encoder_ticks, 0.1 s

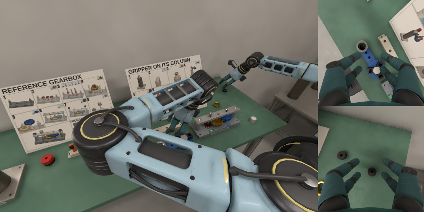R joints 64 45 -67 70 -112 58 -83, 666 -291 66, 48 14 -87, 27 -96 -1, 50, tips 19 -33 131, 19 33 131, -19 33 131, -19 -33 131. L joints 91 54 -94 129 -108 100 44, 411 219 144, 22 29 -93, 86 -50 5, 42, tips 19 29 131, 19 -29 131, -19 -29 131, -19 29 131. Torso joints 655. Base. Camera 71 406 588, 70 -27 -66, -38 -93 -3
2776,2556,1289,2844,777,2707,1105,50,19,-33,131,19,33,131,-19,33,131,-19,-33,131,3087,2662,979,3517,816,3189,2552,42,19,29,131,19,-29,131,-19,-29,131,-19,29,131,655,0,0,2048

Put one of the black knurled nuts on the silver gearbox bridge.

2777,2544,1286,2828,762,2695,1117,50,19,-33,131,19,34,131,-19,33,131,-19,-33,131,3084,2795,934,3592,711,3170,2416,43,19,29,131,19,-30,131,-19,-29,131,-19,29,131,655,0,0,2048
